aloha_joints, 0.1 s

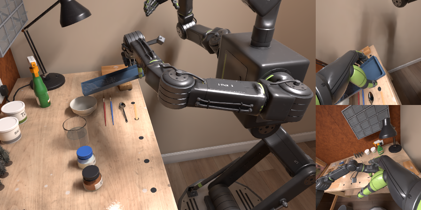R joints 50 76 24 121 114 -95 89, 293 -286 396, 18 84 -52, 96 -26 -9, 96, tips 15 -12 123, 21 106 124, 4 106 125, -13 107 122, -28 104 102. L joints 97 -9 -84 70 106 -52 -7, 400 -268 150, -9 -15 -98, -9 99 -14, 69, tips 16 -6 125, 21 -90 126, 5 -90 125, -13 -90 122, -27 -85 109. Torso joints 376. Camera 521 726 651, -17 -81 -57, -98 21 0
[1.685, -0.154, -1.471, 1.220, 1.843, -0.909, -0.129, 0.72, 0.016, -0.006, 0.125, 0.021, -0.090, 0.126, 0.005, -0.090, 0.125, -0.013, -0.090, 0.122, -0.027, -0.085, 0.109, 0.870, 1.335, 0.422, 2.109, 1.991, -1.667, 1.551, 1.00, 0.015, -0.012, 0.123, 0.021, 0.106, 0.124, 0.004, 0.106, 0.125, -0.013, 0.107, 0.122, -0.028, 0.104, 0.102, 0.376]

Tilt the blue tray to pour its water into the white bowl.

[1.695, -0.152, -1.472, 1.196, 1.896, -0.892, -0.139, 0.57, 0.016, -0.037, 0.121, 0.020, -0.073, 0.125, 0.004, -0.080, 0.124, -0.012, -0.085, 0.122, -0.027, -0.085, 0.109, 0.868, 1.332, 0.426, 2.111, 1.989, -1.669, 1.552, 1.00, 0.015, -0.012, 0.123, 0.021, 0.106, 0.124, 0.004, 0.106, 0.125, -0.013, 0.107, 0.122, -0.028, 0.104, 0.102, 0.376]
